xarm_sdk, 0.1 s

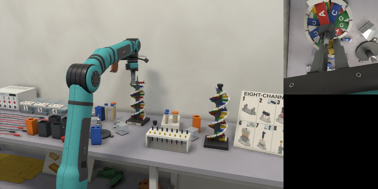R 742 183 270, 0 -1 -100, -68 -73 1, 13. Base. Camera -493 -777 590, 78 57 -25, 58 -81 -1
arm.set_servo_cartesian([742.0, 182.9, 270.3, 179.7, -0.1, -42.8])
arm.set_gripper_position(99)
base.move(0.0, 0.0, 0.0)

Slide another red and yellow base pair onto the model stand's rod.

arm.set_servo_cartesian([741.1, 182.8, 262.9, 179.7, -0.1, -42.8])
arm.set_gripper_position(0)
base.move(0.1, 0.1, 0.0)
